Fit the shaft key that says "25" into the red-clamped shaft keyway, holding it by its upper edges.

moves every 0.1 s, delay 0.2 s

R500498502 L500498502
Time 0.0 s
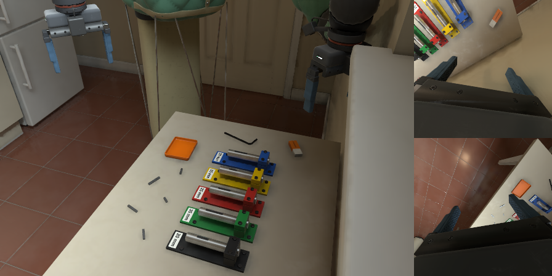C536 R427587440500600500590500543110e321483492 L566597413500600500590500543110e601589525

hold
R499498500
R497498499499501500500
R495498498
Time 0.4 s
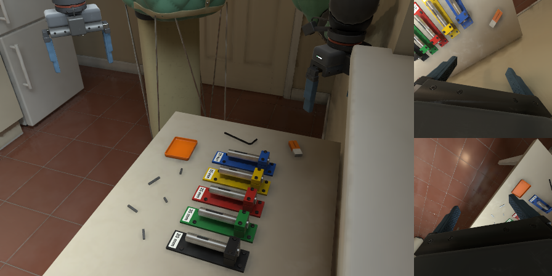C536 R426586439500600500590500543110e321484492 L566596413500600500590500543110e601589525

R494498496499502500500
R492498494499503500500
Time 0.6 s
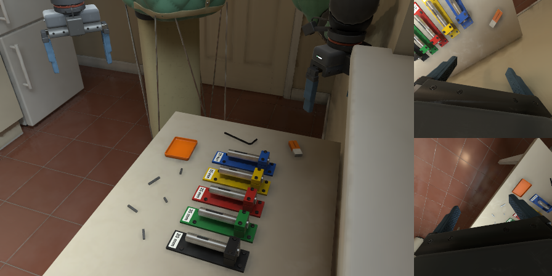C536 R426586439500600500590500543110e320484492 L566596413500600500590500543110e601589525

R490498493499503499500 L501499501
R489498492499503499500
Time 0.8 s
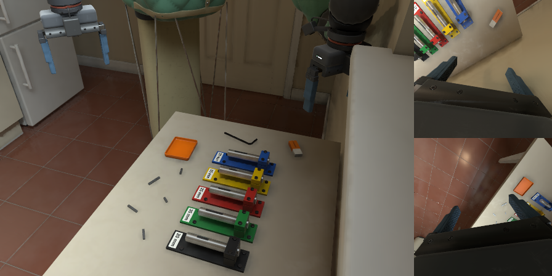C536 R424586437500600499591500541110e319485493 L566596413500600500590500543110e601589525

R487498491499504499500
R486498490499504499500
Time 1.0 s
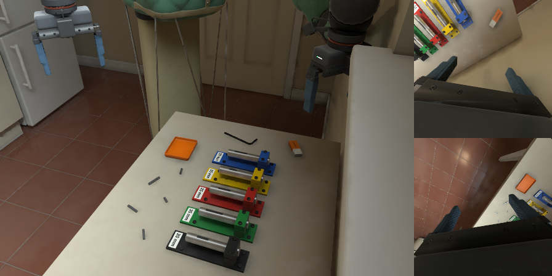C536 R421586435501600498592499538110e317488495 L566597413500600500590500543110e601589525

R484499489498504499500
R483500488498505500500
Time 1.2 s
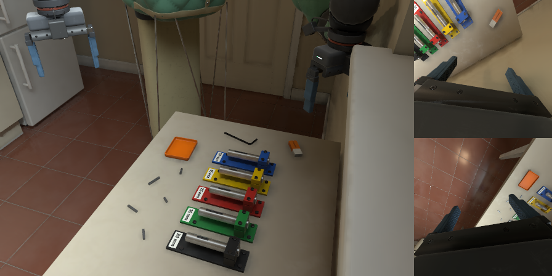C536 R418586432502600498593499536110e314491497 L566597413500600500590500543110e601589525

R481501487499505499500
R481502487499505499500
